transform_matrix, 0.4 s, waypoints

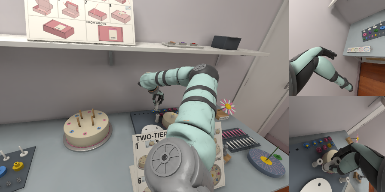R 242 -729 208, 0 0 -100, -55 -84 0, 12, tips 13 26 104, 21 49 106, 6 52 105. L 408 364 507, 0 0 -100, -100 0 0, 81, tips 13 10 103, 18 -89 104, 3 -90 105. Base. Head -66 27. Camera 75 -85 616, 32 -81 -48, -91 -41 8
right matrix: 0.838 -0.546 -0.005 0.242 -0.546 -0.838 0.002 -0.729 -0.005 0.001 -1.000 0.208; gripper: 0.012; thumb: 0.013 0.026 0.104; index: 0.021 0.049 0.106; middle: 0.006 0.052 0.105
left matrix: 0.000 -1.000 0.004 0.408 -1.000 0.000 0.003 0.364 -0.003 -0.004 -1.000 0.507; gripper: 0.081; thumb: 0.013 0.010 0.103; index: 0.018 -0.089 0.104; middle: 0.003 -0.090 0.105
base: 0.000 0.000 0.000
head: -1.149 0.468

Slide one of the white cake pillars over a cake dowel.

right matrix: 0.941 -0.339 0.002 0.382 -0.339 -0.941 0.003 -0.692 0.001 -0.003 -1.000 0.226; gripper: 0.000; thumb: 0.014 0.037 0.101; index: 0.019 0.044 0.104; middle: 0.005 0.046 0.103
left matrix: 0.000 -1.000 0.003 0.408 -1.000 0.000 0.003 0.364 -0.003 -0.003 -1.000 0.507
head: -1.148 0.468
